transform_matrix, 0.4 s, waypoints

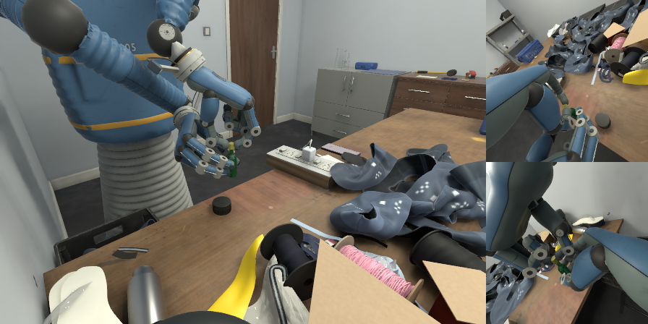R 624 61 108, 80 37 -47, 42 -91 0, 19, tips 27 51 198, 42 96 200, 11 95 199, -18 68 91. L 633 70 156, 3 3 -100, -63 -78 -4, 2, tips 30 -54 175, 33 -92 178, 11 -72 101, -19 -69 90. Camera 1138 -319 429, -68 58 -45, 65 76 -1
right matrix: 0.430 0.423 0.798 0.624 0.198 -0.906 0.373 0.061 0.881 -0.002 -0.473 0.108; gripper: 0.019; thumb: 0.027 0.051 0.198; index: 0.042 0.096 0.200; middle: 0.011 0.095 0.199; ring: -0.018 0.068 0.091
left matrix: 0.778 -0.628 0.027 0.633 -0.628 -0.778 0.026 0.070 0.005 -0.038 -0.999 0.156; gripper: 0.002; thumb: 0.030 -0.054 0.175; index: 0.033 -0.092 0.178; middle: 0.011 -0.072 0.101; ring: -0.019 -0.069 0.090

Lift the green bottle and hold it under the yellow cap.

right matrix: 0.429 0.422 0.799 0.623 0.198 -0.906 0.373 0.061 0.881 -0.002 -0.472 0.108; gripper: 0.004; thumb: 0.030 0.081 0.188; index: 0.039 0.080 0.194; middle: 0.010 0.082 0.193
left matrix: 0.777 -0.628 0.028 0.632 -0.629 -0.777 0.024 0.070 0.007 -0.036 -0.999 0.156; gripper: 0.000; thumb: 0.032 -0.061 0.173; index: 0.034 -0.086 0.176; middle: 0.011 -0.071 0.102
